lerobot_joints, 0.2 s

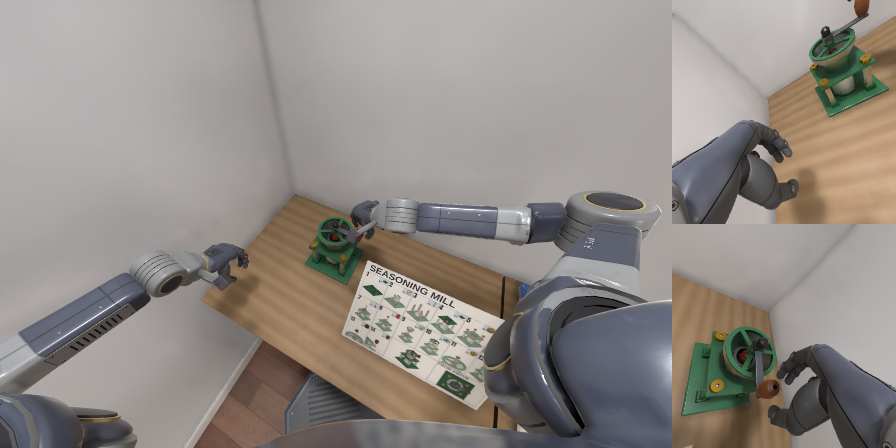R joints 52 80 -110 108 35 -53 58, 501 -163 262, 9 -9 -99, 95 31 6, 37, tips 15 21 124, 24 73 125, 7 73 125, -10 40 61, -22 39 55. L joints 75 70 -112 109 50 -41 23, 444 219 221, 0 -1 -100, -90 43 -1, 30, tips 15 -24 124, 24 -69 126, 6 -70 125, -10 -40 66, -21 -39 59. Torso joints 822. Base. Camera 109 -12 816, 61 -10 -79, -17 -99 0
{"right_j1.pos": 52.2, "right_j2.pos": 80.4, "right_j3.pos": -110.0, "right_j4.pos": 108.3, "right_j5.pos": 34.9, "right_j6.pos": -52.5, "right_j7.pos": 58.3, "right_grip.pos": 38, "right_thumb_x.pos": 14.9, "right_thumb_y.pos": 21.1, "right_thumb_z.pos": 124.3, "right_index_x.pos": 24.0, "right_index_y.pos": 72.8, "right_index_z.pos": 125.2, "right_middle_x.pos": 6.6, "right_middle_y.pos": 73.2, "right_middle_z.pos": 125.3, "right_ring_x.pos": -9.8, "right_ring_y.pos": 40.2, "right_ring_z.pos": 61.2, "right_little_x.pos": -21.9, "right_little_y.pos": 39.2, "right_little_z.pos": 55.3, "left_j1.pos": 75.3, "left_j2.pos": 69.9, "left_j3.pos": -112.2, "left_j4.pos": 109.2, "left_j5.pos": 49.6, "left_j6.pos": -41.4, "left_j7.pos": 22.7, "left_grip.pos": 31, "left_thumb_x.pos": 14.5, "left_thumb_y.pos": -24.2, "left_thumb_z.pos": 124.3, "left_index_x.pos": 23.8, "left_index_y.pos": -69.3, "left_index_z.pos": 125.7, "left_middle_x.pos": 6.0, "left_middle_y.pos": -69.6, "left_middle_z.pos": 125.3, "left_ring_x.pos": -9.8, "left_ring_y.pos": -40.3, "left_ring_z.pos": 66.0, "left_little_x.pos": -21.2, "left_little_y.pos": -39.0, "left_little_z.pos": 59.4, "t1.pos": 821.6, "forward.pos": 0.0, "left.pos": 0.0, "turn_left.pos": 0.0}

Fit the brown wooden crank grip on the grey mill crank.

{"right_j1.pos": 57.9, "right_j2.pos": 84.4, "right_j3.pos": -110.5, "right_j4.pos": 111.8, "right_j5.pos": 38.0, "right_j6.pos": -49.7, "right_j7.pos": 56.1, "right_grip.pos": 39, "right_thumb_x.pos": 15.2, "right_thumb_y.pos": 20.7, "right_thumb_z.pos": 124.3, "right_index_x.pos": 23.9, "right_index_y.pos": 72.3, "right_index_z.pos": 125.2, "right_middle_x.pos": 6.6, "right_middle_y.pos": 72.9, "right_middle_z.pos": 125.4, "right_ring_x.pos": -9.8, "right_ring_y.pos": 40.2, "right_ring_z.pos": 63.1, "right_little_x.pos": -21.8, "right_little_y.pos": 40.1, "right_little_z.pos": 58.2, "left_j1.pos": 75.3, "left_j2.pos": 70.0, "left_j3.pos": -112.2, "left_j4.pos": 109.3, "left_j5.pos": 49.6, "left_j6.pos": -41.5, "left_j7.pos": 22.8, "left_grip.pos": 32, "left_thumb_x.pos": 14.7, "left_thumb_y.pos": -23.6, "left_thumb_z.pos": 124.3, "left_index_x.pos": 23.1, "left_index_y.pos": -70.0, "left_index_z.pos": 125.7, "left_middle_x.pos": 6.0, "left_middle_y.pos": -69.5, "left_middle_z.pos": 125.2, "left_ring_x.pos": -9.9, "left_ring_y.pos": -40.7, "left_ring_z.pos": 65.8, "left_little_x.pos": -21.5, "left_little_y.pos": -39.7, "left_little_z.pos": 58.6, "t1.pos": 821.0, "forward.pos": 0.1, "left.pos": 0.0, "turn_left.pos": 0.0}
